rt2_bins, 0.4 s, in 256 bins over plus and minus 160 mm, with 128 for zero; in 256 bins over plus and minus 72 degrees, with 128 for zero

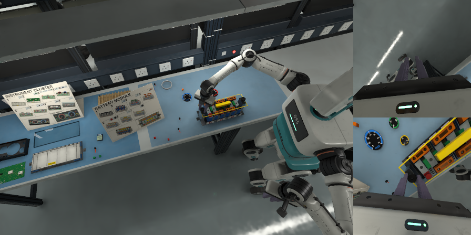R 562 -258 882, 0 0 -100, -82 57 0, 31. L 334 341 1064, 0 0 -100, 88 -48 0, 22. Base. Camera 734 422 2004, 1 -48 -87, -100 3 -3

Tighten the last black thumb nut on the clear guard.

0 128 128 128 128 128 132 164 128 128 128 128 128 128 210 128 128 128
